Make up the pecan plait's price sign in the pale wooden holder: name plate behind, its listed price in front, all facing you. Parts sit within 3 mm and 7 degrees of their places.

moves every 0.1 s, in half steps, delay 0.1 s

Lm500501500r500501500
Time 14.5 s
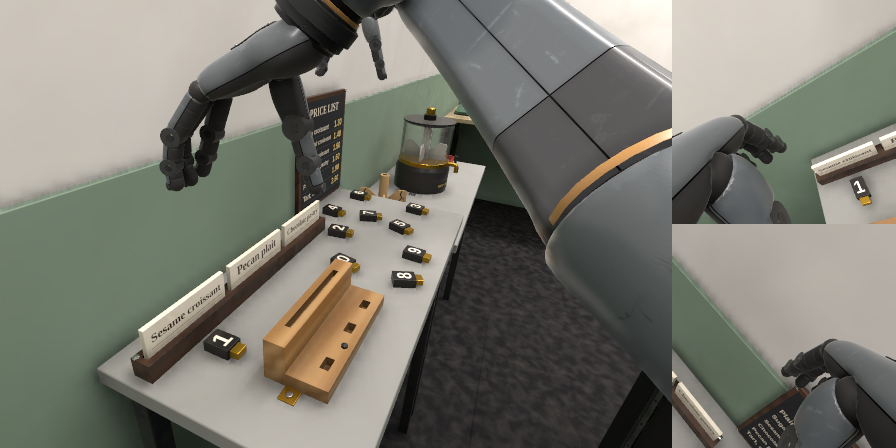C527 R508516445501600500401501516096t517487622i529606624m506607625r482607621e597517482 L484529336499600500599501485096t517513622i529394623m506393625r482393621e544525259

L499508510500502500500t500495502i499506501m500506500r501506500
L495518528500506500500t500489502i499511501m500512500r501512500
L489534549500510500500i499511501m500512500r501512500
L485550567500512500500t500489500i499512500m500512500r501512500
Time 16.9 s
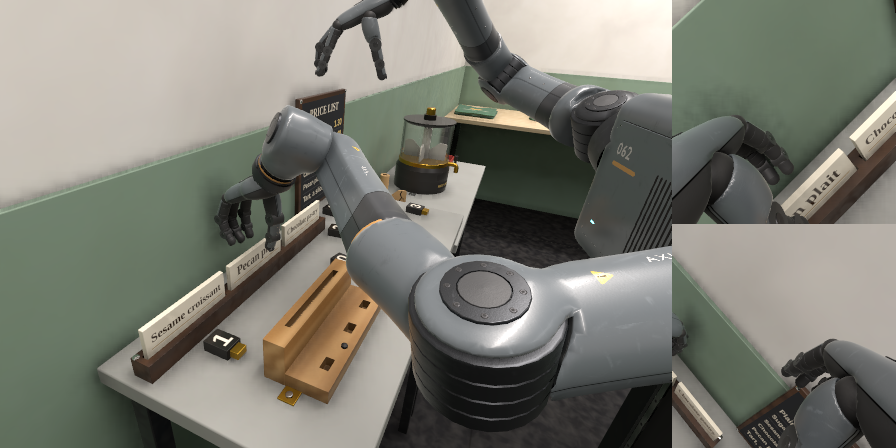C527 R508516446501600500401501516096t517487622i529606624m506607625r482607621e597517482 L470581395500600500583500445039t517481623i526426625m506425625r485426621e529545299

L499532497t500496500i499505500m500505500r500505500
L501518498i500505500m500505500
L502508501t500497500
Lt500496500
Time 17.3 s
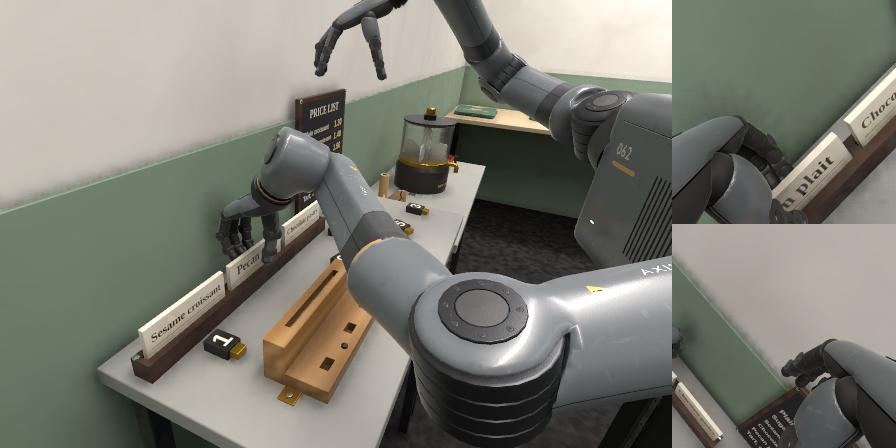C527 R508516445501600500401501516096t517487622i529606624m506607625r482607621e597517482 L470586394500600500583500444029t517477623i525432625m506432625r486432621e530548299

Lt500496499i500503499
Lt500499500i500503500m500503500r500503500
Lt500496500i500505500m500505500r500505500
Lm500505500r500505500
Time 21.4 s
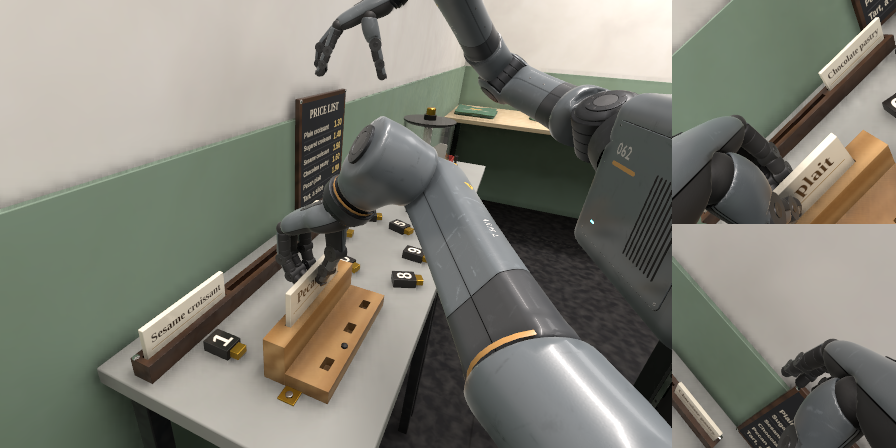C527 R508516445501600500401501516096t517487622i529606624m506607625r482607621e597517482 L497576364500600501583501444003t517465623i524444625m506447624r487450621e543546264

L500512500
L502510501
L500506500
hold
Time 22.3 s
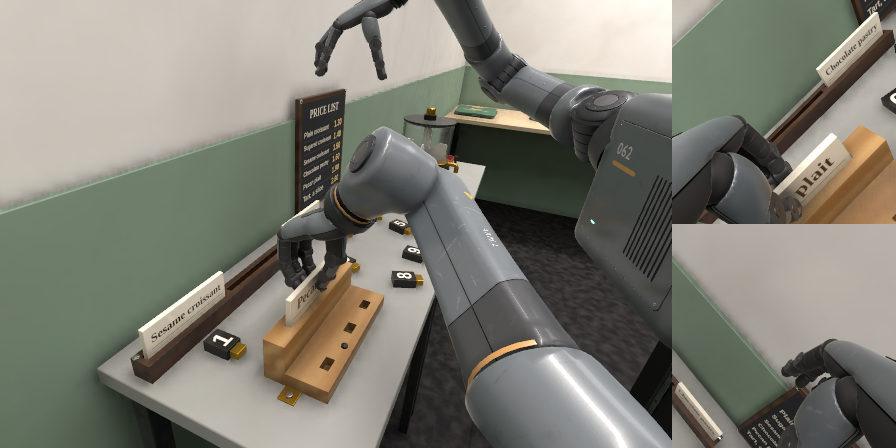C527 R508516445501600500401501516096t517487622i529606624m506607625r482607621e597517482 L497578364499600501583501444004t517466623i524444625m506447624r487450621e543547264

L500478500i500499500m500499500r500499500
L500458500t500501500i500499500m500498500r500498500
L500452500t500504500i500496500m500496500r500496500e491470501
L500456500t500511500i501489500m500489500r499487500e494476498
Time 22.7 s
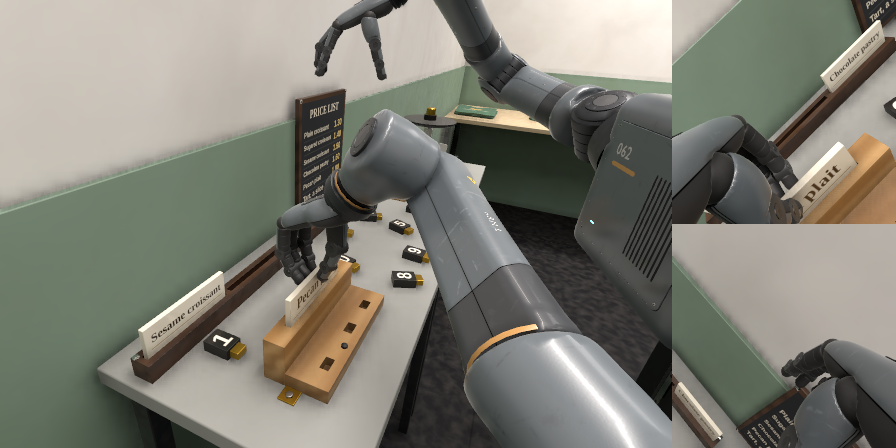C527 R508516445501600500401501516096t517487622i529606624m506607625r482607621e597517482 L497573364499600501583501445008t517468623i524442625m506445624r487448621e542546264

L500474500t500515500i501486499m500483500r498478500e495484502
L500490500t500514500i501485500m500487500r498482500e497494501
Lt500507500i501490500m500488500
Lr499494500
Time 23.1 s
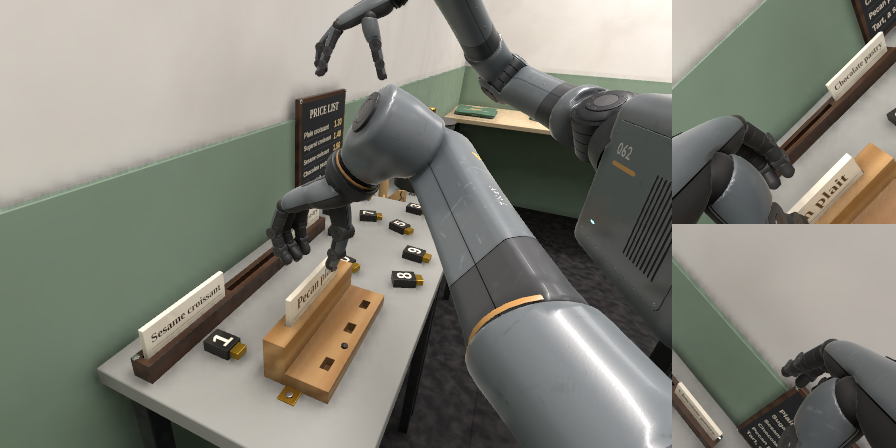C527 R508516445501600500401501516096t517487622i529606624m506607625r482607621e597517482 L497568364499600501583501445039t517483623i526427625m506429624r485428621e541542264

hold
hold
hold
Lr500499500
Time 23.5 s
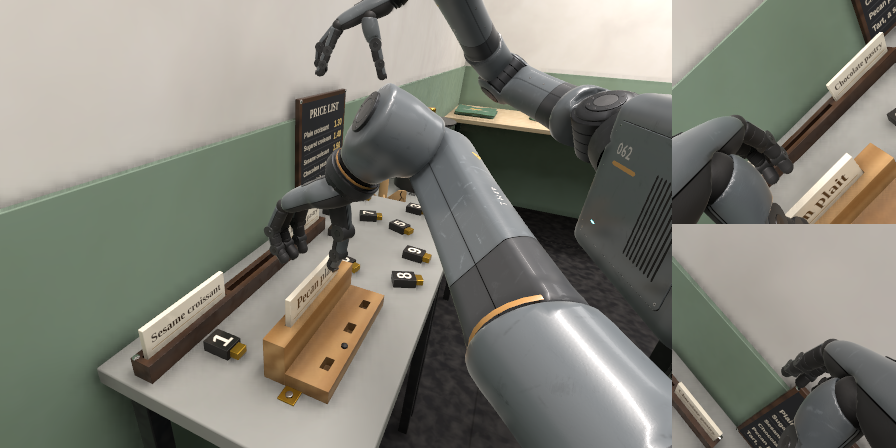C527 R508516445501600500401501516096t517487622i529606624m506607625r482607621e597517482 L497568364499600501583501445044t517484623i526423625m506423624r485423621e541542264

hold
Li500499500
Lt500505501i501493501m500508497r500503499
Lt499515502i501485502m500524483r502520490
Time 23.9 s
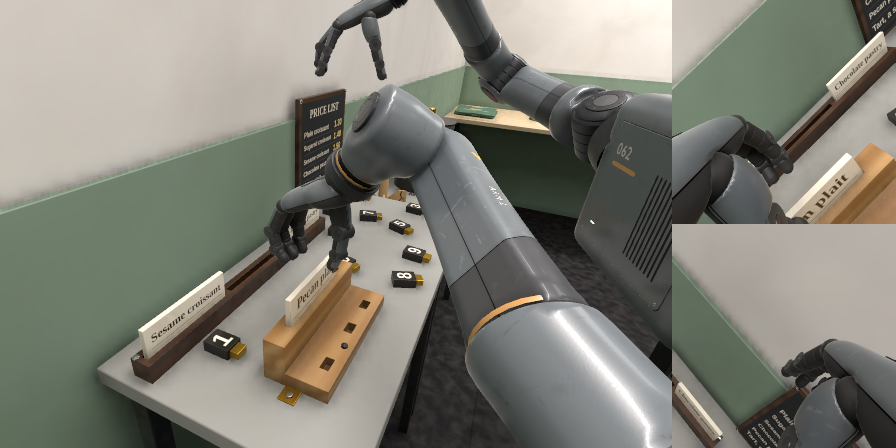C527 R508516445501600500401501516096t517487622i529606624m506607625r482607621e597517482 L497568364499600501583501445044t517484623i526423625m506423624r485423621e541542264

Lt500521500i502478500m500528468r503535470
Lt501521498i502479498m500523457r502532454
Lt501516497m500511472r501517461
Lm500503484
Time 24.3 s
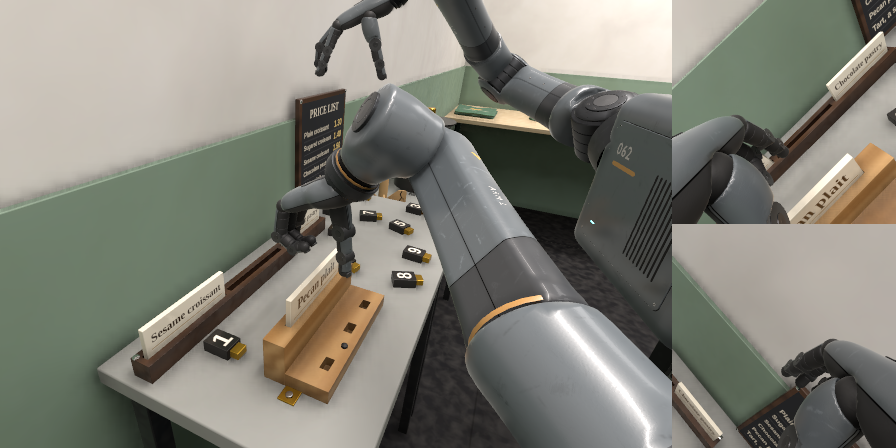C527 R508516445501600500401501516096t517487622i529606624m506607625r482607621e597517482 L497568364499600501583501445063t517506624i529398625m506455584r487460583e541542264

Lr500499491
Lm500500497r500499495
L500500500500502500500t500498501i500502501
L494502498500508500500t499492502i499507501
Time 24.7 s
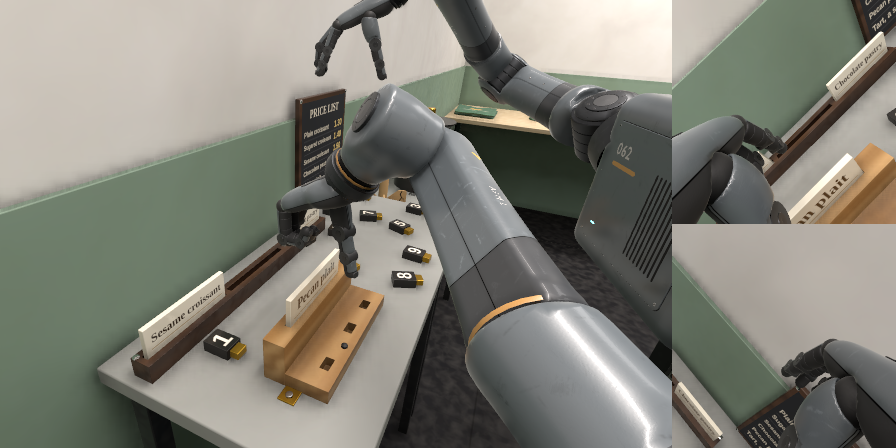C527 R508516445501600500401501516096t517487622i529606624m506607625r482607621e597517482 L497568364499600501583501444071t517513622i529395624m506456576r487460568e541542264

L489502496500514500500t500489502i499511501
L483498494500522500500t500489501i499510500
L480496495500530500500t500488500i499507499
L478496496500534500500t500490500i500507499
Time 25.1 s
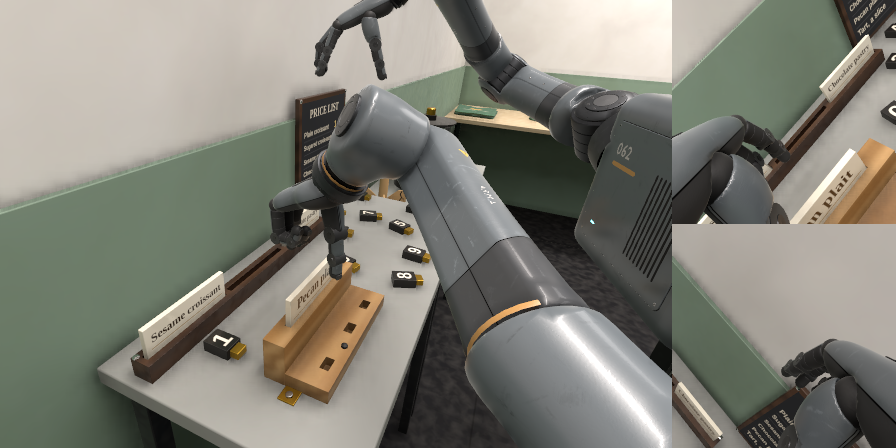C527 R508516445501600500401501516096t517487622i529606624m506607625r482607621e597517482 L494568364499600500575501434052t517501624i528408626m506456575r487460567e542541263

L475496498498536499500t500489500i499510500
L473498497498538499500t500488500i499511500
L474502495500538500500t500501500i500501500
L473506493500536500500t500496500i500504500m500500498r500500499
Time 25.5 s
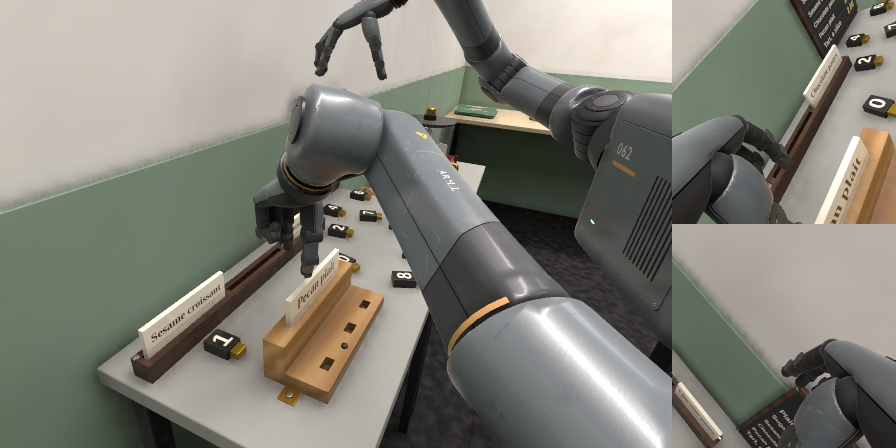C527 R508516445501600500401501516096t517487622i529606624m506607625r482607621e597517482 L489568363499600499554500416033t517487624i527419625m506456575r487460567e541540263

L470510489500536500500t500502500m500500499r500500499
L468518489500536500500t500499500r500499500
L467526486499536502500t500498500i500504500m500500501r500500501
L462534480499536502500t500497500
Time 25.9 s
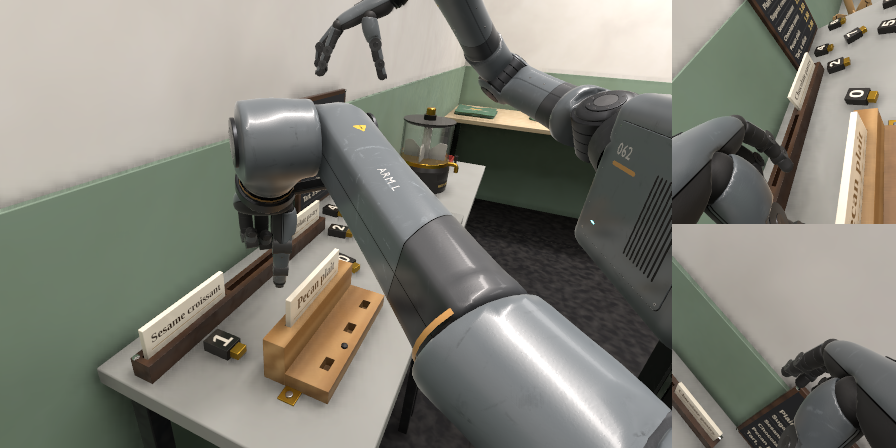C527 R508516445501600500401501516096t517487622i529606624m506607625r482607621e597517482 L483571361499600499530499405033t517488624i526421625m506456574r487459566e540541266

L461540478502538501500
L458546475502538501500t500500499i500502500
L459552473501536503500t500494499i499507499m500500499r500500498
L460554475503534503500t500499500i500500499m500499500r500500499
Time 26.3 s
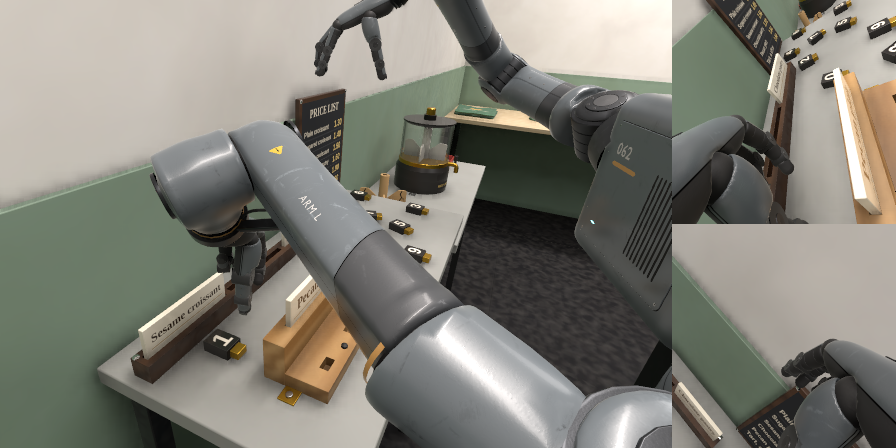C527 R508516445501600500401501516096t517487622i529606624m506607625r482607621e597517482 L474580356499600500503500400029t517486624i526425625m506456575r487460567e537544271

L466550477503530503500t499498500i500498500m500499500
L476538483501524503500m500500501r500500501
L486522491499516502500
L492510497499508502500
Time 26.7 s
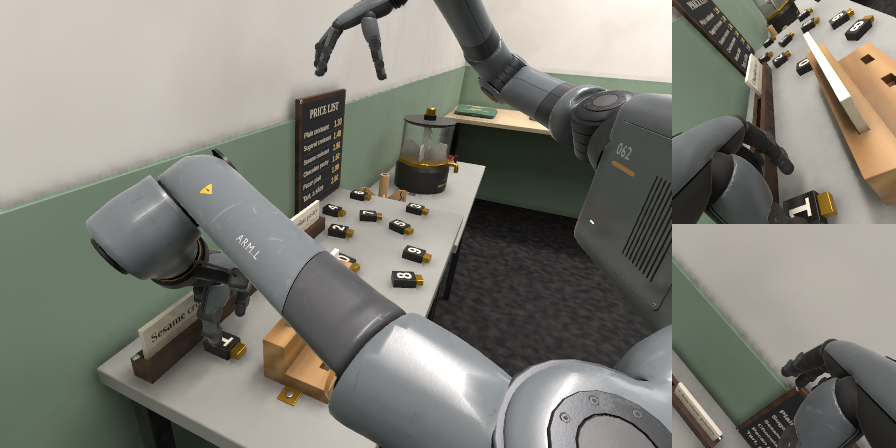C527 R508516445501600500401501516096t517487622i529606624m506607625r482607621e597517482 L467589352498600502483502402027t516483623i526424625m506456575r487460566e535547278

L498502499
Lm500500499
hold
L501502498t501499500i500501500
L498516495t501495500i500505500m500500499r500500499
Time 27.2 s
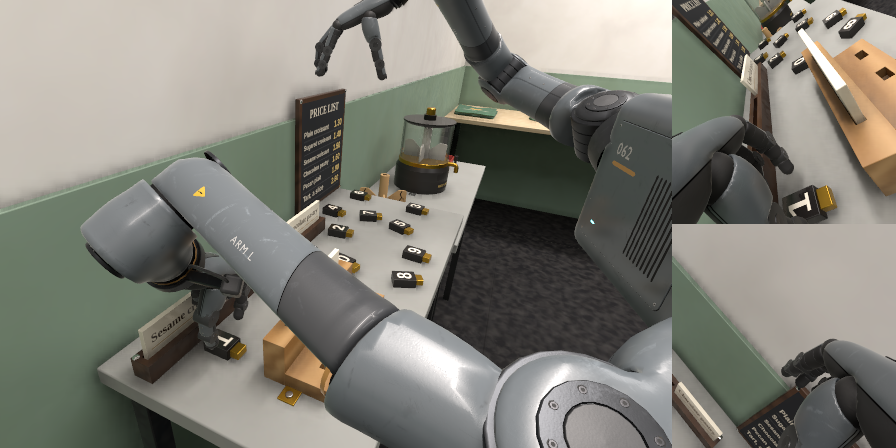C527 R508516445501600500401501516096t517487622i529606624m506607625r482607621e597517482 L467590352497600502481501402026t516483623i526424625m506456575r487460567e534547280

L496532494498498499500t501499500i500502500m500500501r500500499
L498534495r500499500e501506503
L501528498t500501500m500500501r500500501e503504499
L500516500
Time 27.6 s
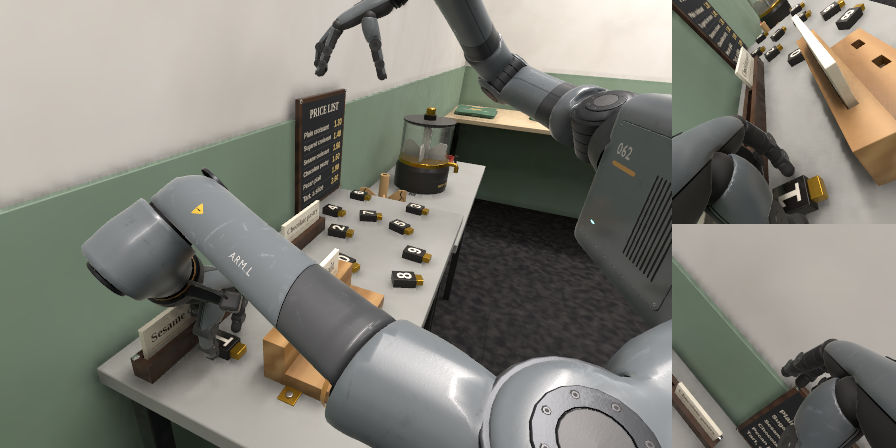C527 R508516445501600500401501516096t517487622i529606624m506607625r482607621e597517482 L466595351497600501481501402023t517481623i526427625m506456575r487460566e535549280

L502506501
hold
hold
Lt500497500i500503500
Lt500495500i500505500
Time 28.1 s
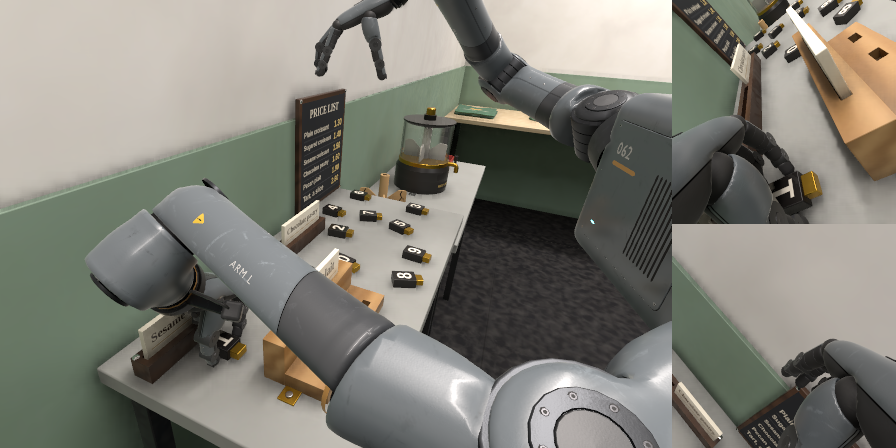C527 R508516445501600500401501516096t517487622i529606624m506607625r482607621e597517482 L466597351497600501481501402024t517481623i526426625m506456575r487460567e535549280

Li500505500
Lt500496500i500506500
Lt500496500i500506500
Li499506500
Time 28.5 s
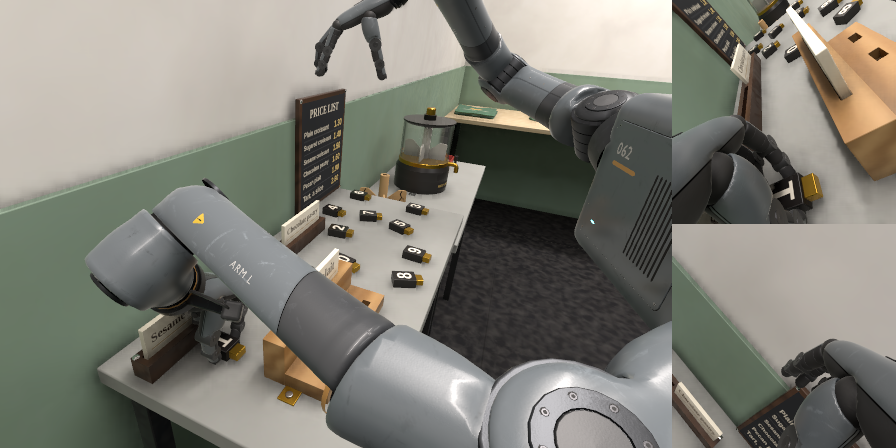C527 R508516445501600500401501516096t517487622i529606624m506607625r482607621e597517482 L466597351497600501481501402016t517477624i525432625m506456575r487460567e535549280

Li500504499m500500499r500500499
Lt500492498i499509497m500500497r500500497
Lt501485496i499514495
Lt502484496i499514495m500500497r500500497
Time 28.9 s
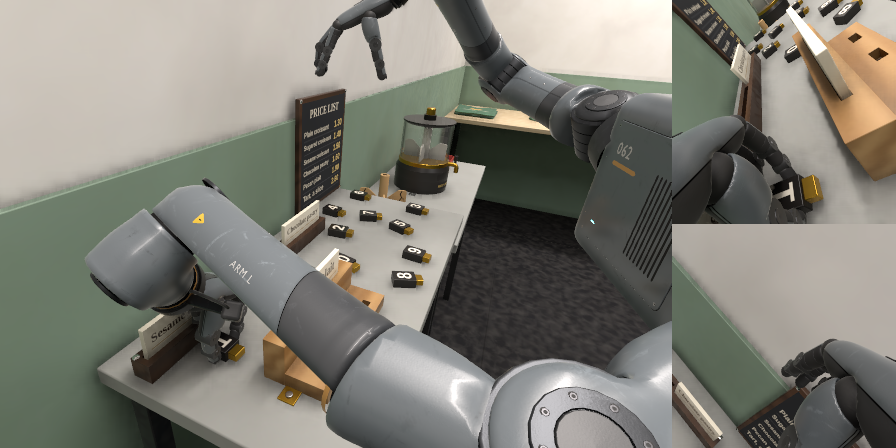C527 R508516445501600500401501516096t517487622i529606624m506607625r482607621e597517482 L466597350497600501481501402014t516476624i525435625m506456574r487460565e535549280

L500496500t503483496i499515495m500500497r500500497
L503478497502500505500m500500497r500500497
L508456494504498512500m500500497r500500497
L520438486507496522500m500500497r500500497
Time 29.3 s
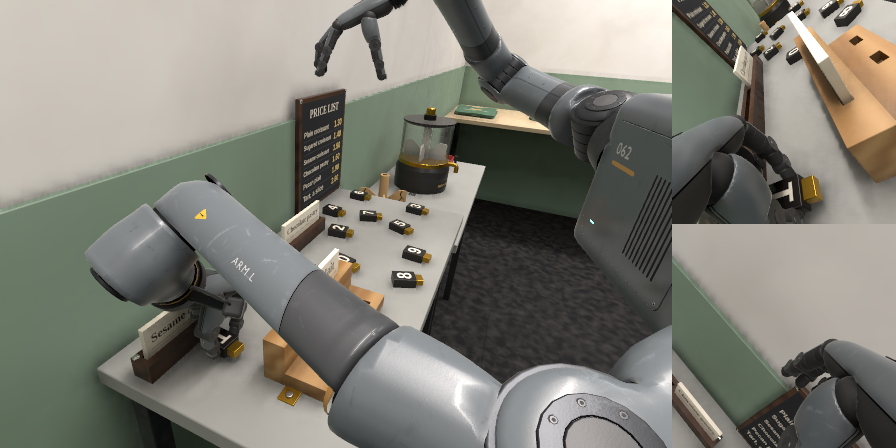C527 R508516446501600500401501516096t517487622i529606624m506607625r482607621e597517482 L467594350495600502482501402013t516475623i525435625m506456570r487460562e535549279

L528428480508494530500
L538430475511492534500m500500497r500499497
L543436475513494536500
L546446478513494536500t504484496m500500497e567480418
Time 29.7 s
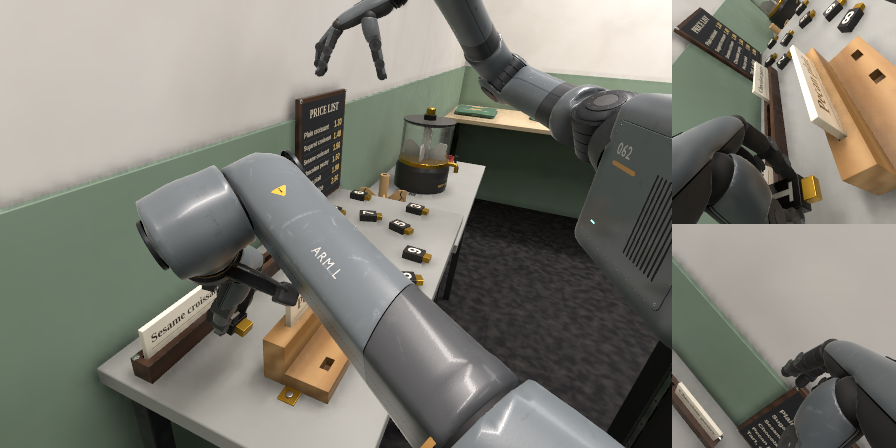C527 R508516445501600500401501516096t517487622i529606624m506607625r482607621e597517482 L472580346472596508486505401013t516475623i525435625m506456567r487459558e543547263

L547454480513494536500r500499499
L549460481513496534500
L550468484513498534500
L551478486513500536500
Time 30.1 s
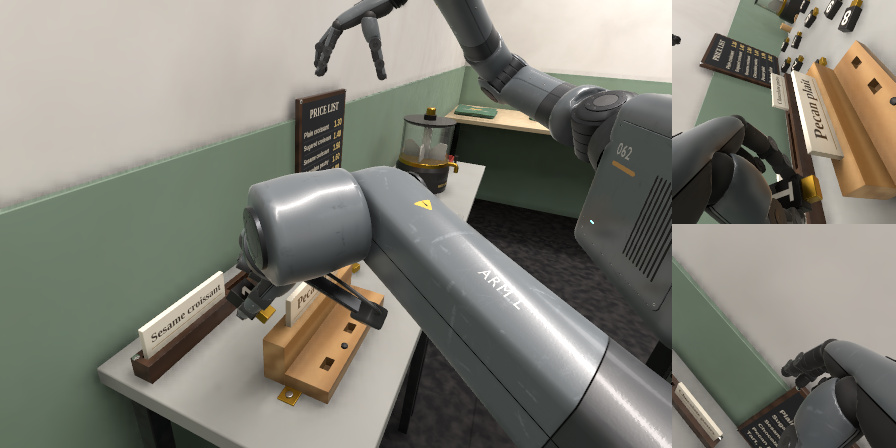C527 R508516445501600500401501516096t517487622i529606624m506607625r482607621e597517482 L481569342447583515488511401013t516475623i525435625m506456564r487458557e558542246

L553490489513502536500
L553504493515504535500
L553520500515508535500
L552538503515510535500
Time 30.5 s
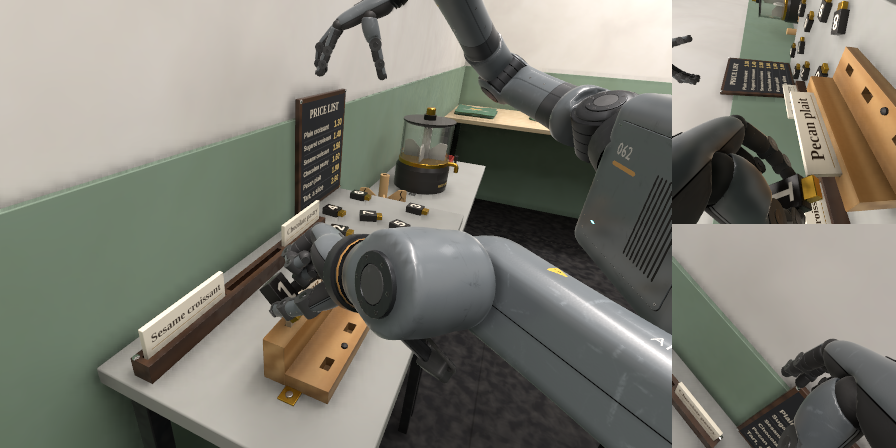C527 R508516445501600500401501516096t517487622i529606624m506607625r482607621e597517482 L492568340428564524482517403013t516475623i525435625m506456564r487458557e575537236

L549552506515510535500
L539562505516508533500
L528564504513508530500
L518552502508504524500
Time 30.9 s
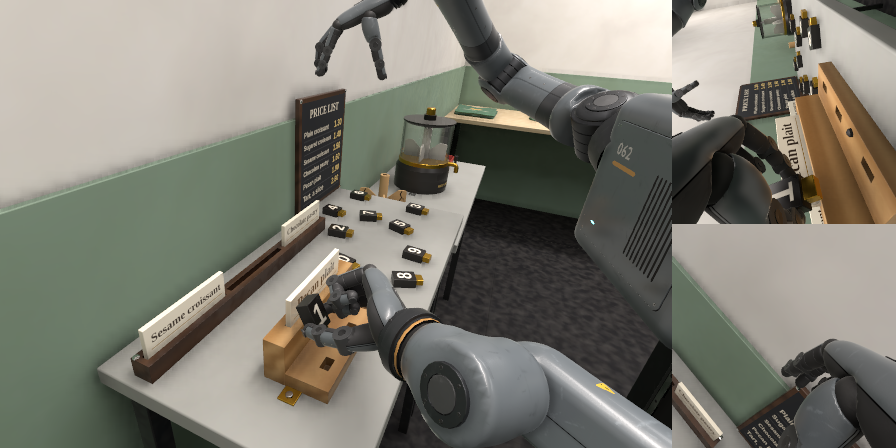C527 R508516445501600500401501516096t517487622i529606624m506607625r482607621e597517482 L501578342416541536471521407013t516475623i525435625m506456564r487458557e590551235

L510534501507502517500
L504518501
hold
hold
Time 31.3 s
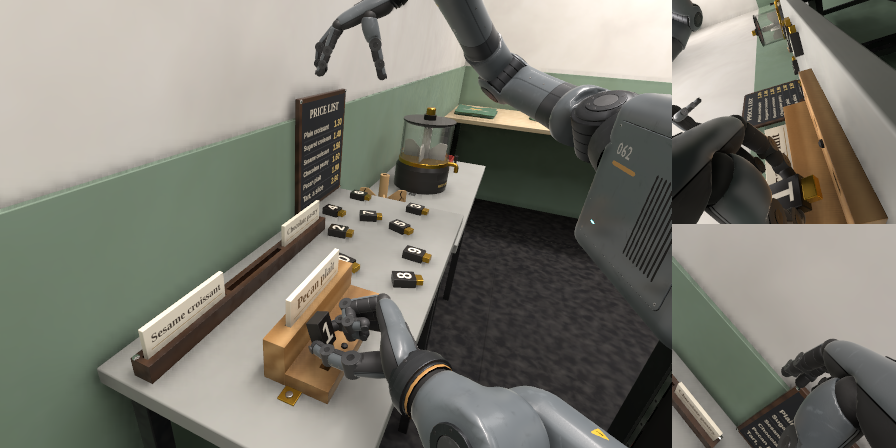C527 R508516445501600500401501516096t517487622i529606624m506607625r482607621e597517482 L503584342413531539467522408013t516475623i525435625m506456564r487458557e595558236

hold
L500502500
L500506500503498499500
L500510500504496499500
L498512499505496498500
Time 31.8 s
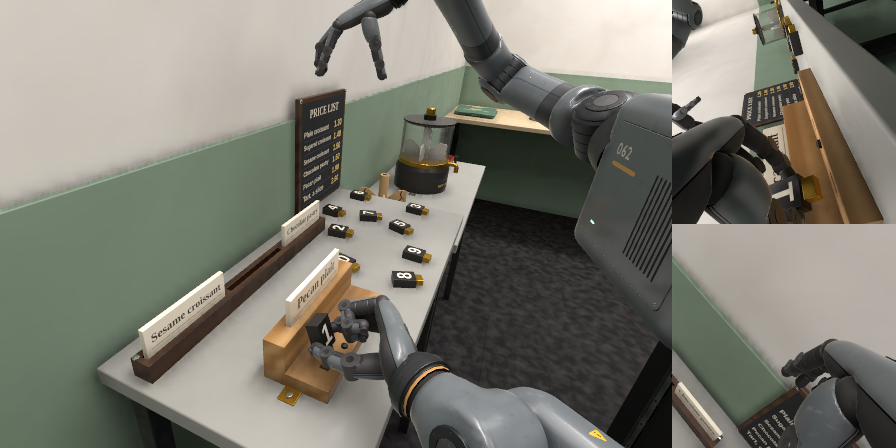C527 R508516445501600500401501516096t517487622i529606624m506607625r482607621e597517482 L503585342413531538468523408013t516475623i525435625m506456564r487458557e596559237

L498510499505498498500
L500510500
L500508500
L500508500
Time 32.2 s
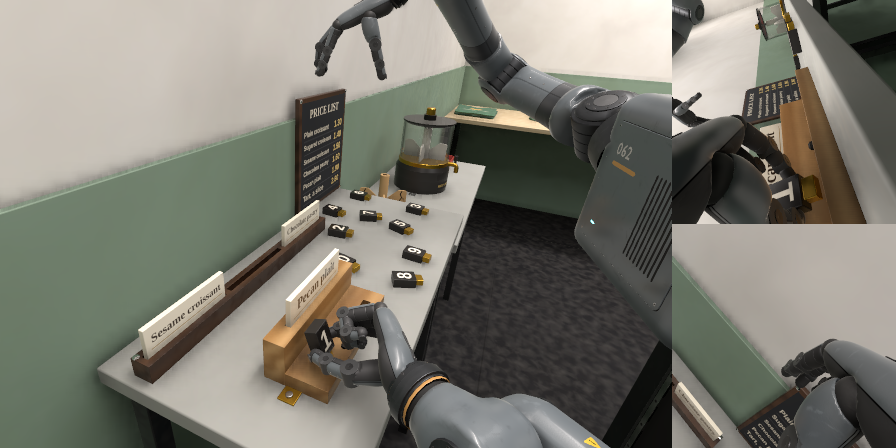C527 R508516445501600500401501516096t517487622i529606624m506607625r482607621e597517482 L503588342413531538469526408013t516475623i525435625m506456564r487458557e597562238

L500508500
L500508500
L503506499
L505504498t505484496i499516495m500499499r500499499
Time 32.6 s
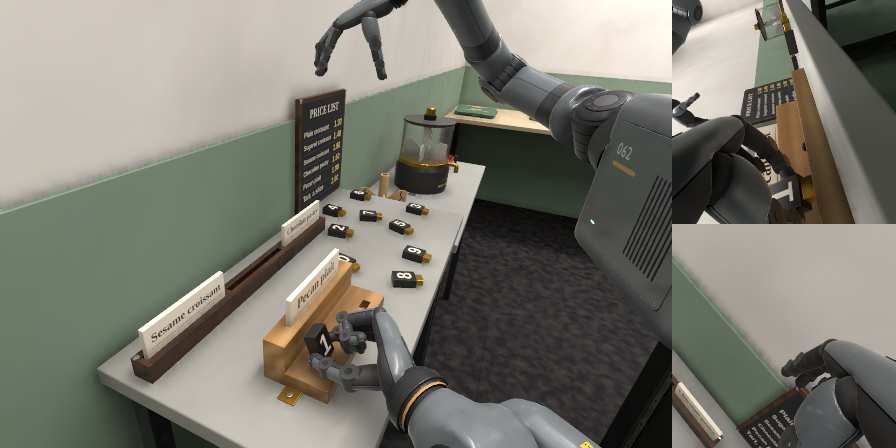C527 R508516445501600500401501516096t517487622i529606624m506607625r482607621e597517482 L503589342413531538469526408013t516475623i525435625m506456564r487458557e597563238

L508502496
L508500496
L510502497
L510502497
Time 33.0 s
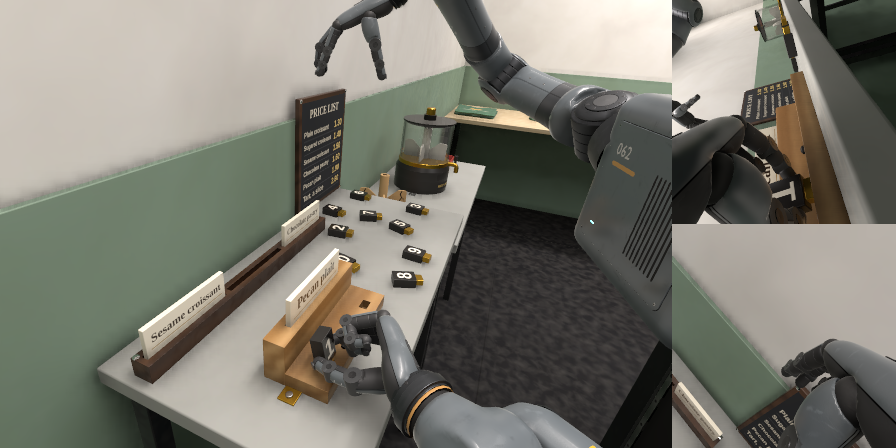C527 R508516445501600500401501516096t517487622i529606624m506607625r482607621e597517482 L504590341413531538469526408014t517475623i525435625m506455563r486457556e598562238

L510502497
L506504496
L503508497
L501510498
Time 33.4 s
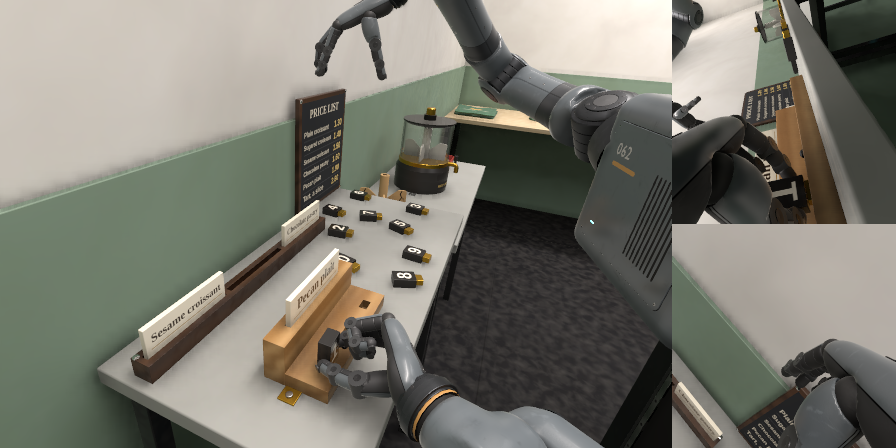C527 R508516445501600500401501516096t517487622i529606624m506607625r482607621e597517482 L505590341413531538469526408014t517475623i525435625m506455563r486457556e599562237

L502510501
hold
L503502499
hold
hold
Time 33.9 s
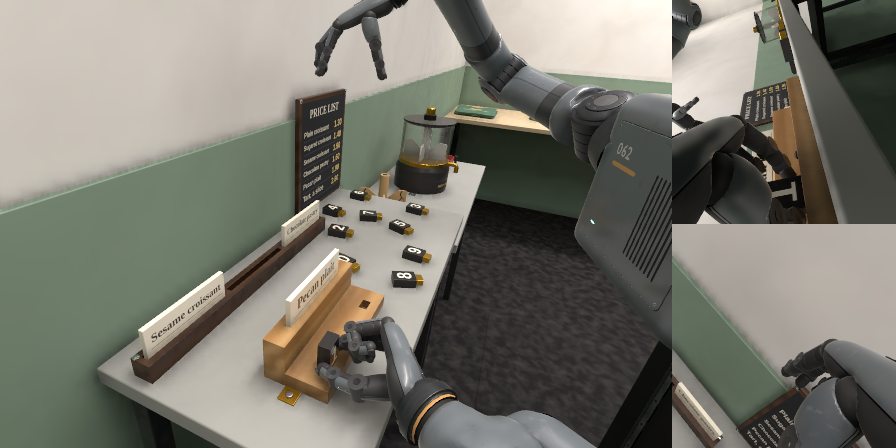C527 R508516445501600500401501516096t517487622i529606624m506607625r482607621e597517482 L505592341413531538469526408014t517475623i525435625m506455563r486457556e599562237

hold
Rm500487500r500495501
Rm500461491r502473499
Ri500499500m500444469r505441478
Rm500453455r504441453
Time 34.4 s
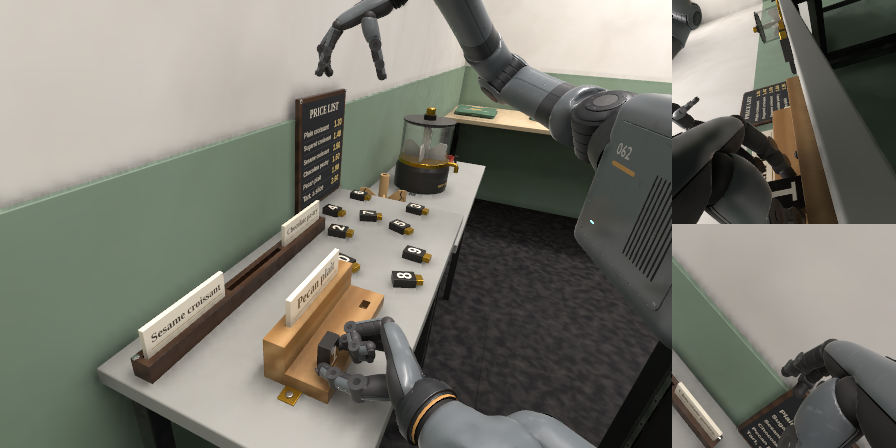C527 R508516445501600500401501516089t517487622i529606624m506579621r484589622e597517482 L505592341413531538469526408014t517475623i525435625m506455563r486457556e599562237

Rm500476461r502465448
Rr500491467
Rr500499491
Rm500500498r500500497
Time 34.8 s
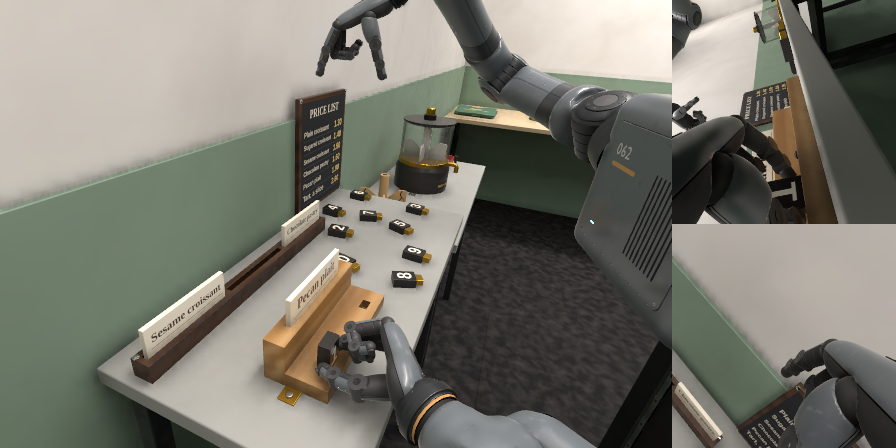C527 R508516445501600500401501516071t517487622i529605624m506544576r487540568e597517482 L505592341413531538469526408014t517475623i525435625m506455563r486457556e599562237

R503504497498498499500t500504501i499491501 Lt502490498i499510497
R512514491497492497500t500510502i499485502 L501500498t500498500i500502500
R518528485494484494500t500511501i499485501 Lt500501500i500499500
R520546479490478492500t500512500i499487500 L503498499t500502500i500499500
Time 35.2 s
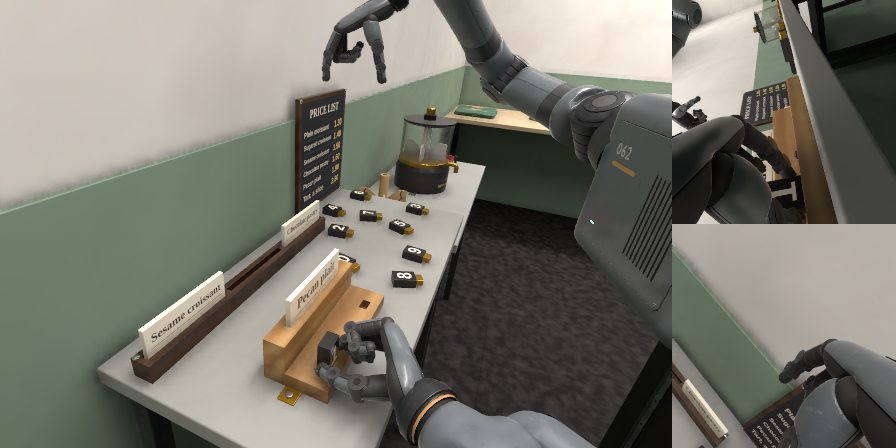C527 R510518444503600498401503512059t517494623i528594625m506544575r487540567e598517482 L505592341413531538469526408015t516476624i525434625m506455563r486457556e599562237

R521562478489474490500t500512500i499489500 L505494498t501500500i500501500
R521572476488470487500t500513500i499488500 L517482493t501500500i500501500
R522578474488468487500t500514500i500495500 L527466484t501505500i501495500m500500501r500500501
R524580474486468486500i500495500 L536452470500498500500t500509500i501489499m500501505r500501505
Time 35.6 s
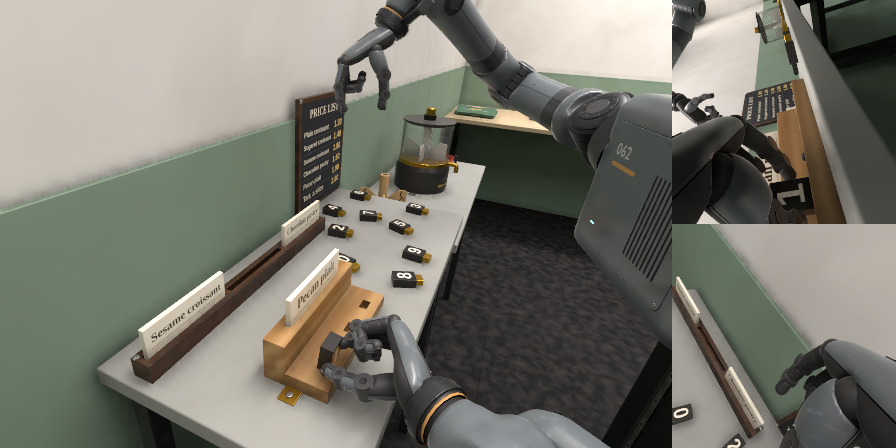C527 R515532439512599491401511491036t517509624i526579625m506544575r487540567e604521484 L508589340413531538469526408017t517477624i525433626m506455563r486457556e601561237

R528582476486468486500t500504500i500494499m500500499r500500499 L534448463500496500500t500507500i501491499m500500506
R529586476485468488500t500497500i500499500m500500499r500500499e526522505 L525454464499494502500t499503500m500500506r500501505e555472494
R531588477484468490500t500501500i500501500m500499500r500500501 L514458467499492502500i500499500m500500506r500501505e554492502
R533588478484468492500t500507499i499493499m500500499r500500499 L507456462500490500500t500499500m500501505r500501505e551494505
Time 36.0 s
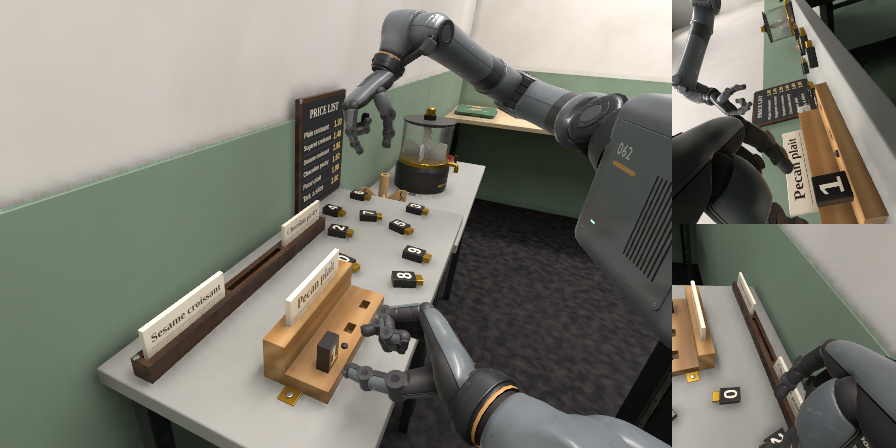C527 R521550433524596485407517466029t517514624i526575625m506544574r487540566e610526485 L514579332412531535472525407028t517484624i526423625m506455570r487458562e611551233

R538588477484468492500t500501500i500501500m500500501r500500501 L501448456502490501500m500501504r500501504e548484502
R541588479484468492500t500501500i500502500 L493440442502490501500e543466498
R544588477484468492500t500498501m500500501 L481436432499492502500m500500501e531454496
R548588479483468494500 L468440423499498502500e517458495
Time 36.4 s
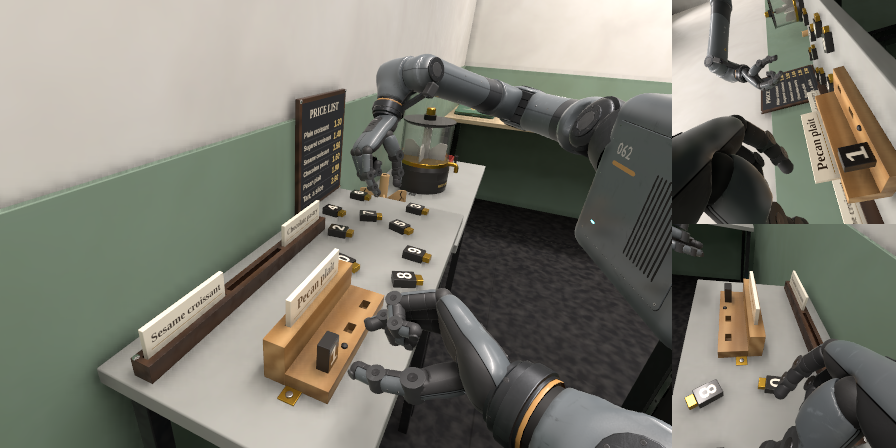C527 R530569428533592480419517443026t517517623i526576625m506544575r487540567e614533486 L514567321410532529478526406027t517484624i526423625m506457575r487459566e621546233

R548586477485468495500 L456450419502506501500e498474495
R546580478485472495500 L452462420502512501500e479478493
R541566480487476495500 L456472427502514501500e471476492
R530546487491482497500 L468480446499510502500e479484495
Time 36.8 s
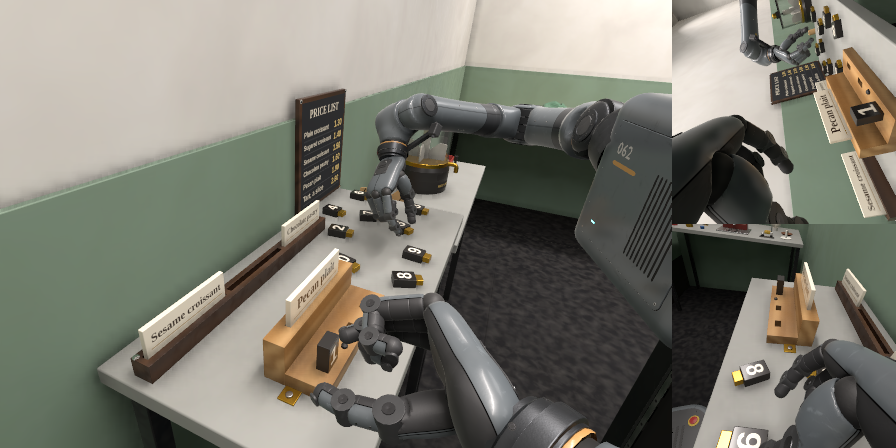C527 R541587423542588477435511425027t517516624i526576625m506544575r487540567e618543485 L505557304412531534473526407027t517484624i526423625m506456575r487459566e621538232

R520528492494488498500 L482486466499506502500
R510512497496494499500 L495492485
hold
hold
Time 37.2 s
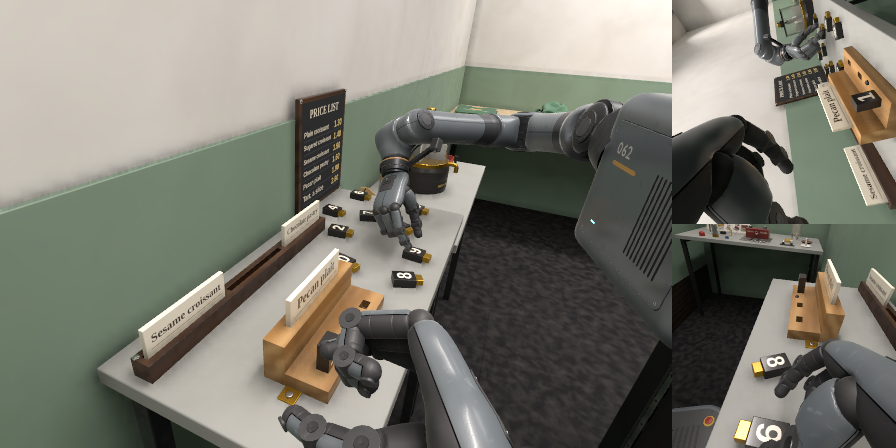C527 R544592422544586477441509420027t517516624i526576625m506544575r487540567e619547484 L502555299413531538469525408027t517484624i526423625m506456575r487459566e617536231

R504510501502500501500t500502499i500499500
R509524503t500505499i500498500m500500499r500500499
R509532503t500508499i499494500m500500498r500500498
R503532503500498500500t500501500i500499500m500500499r500500499 L500500500
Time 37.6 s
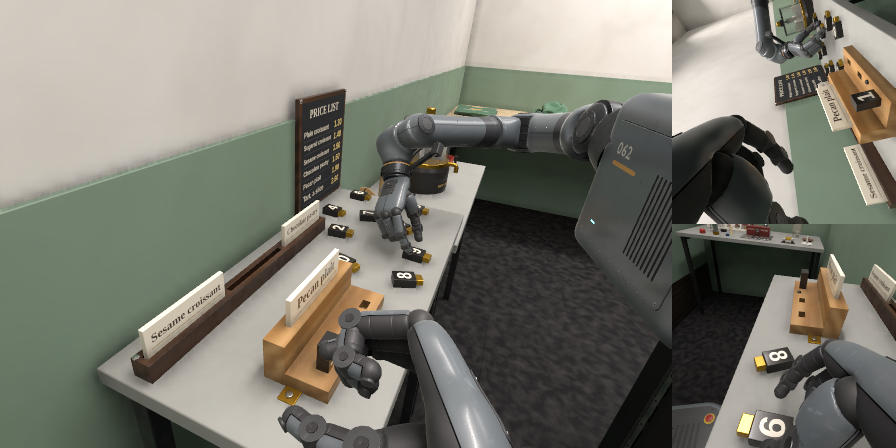C527 R546595422544587477441509420024t517519623i526575625m506544575r487540567e620547484 L502555299413531538469525408027t517484624i526423625m506456575r487459566e618536231

R499528502t500498500m500500501
R498520499i500502500m500500501r500500501
R500512500
hold
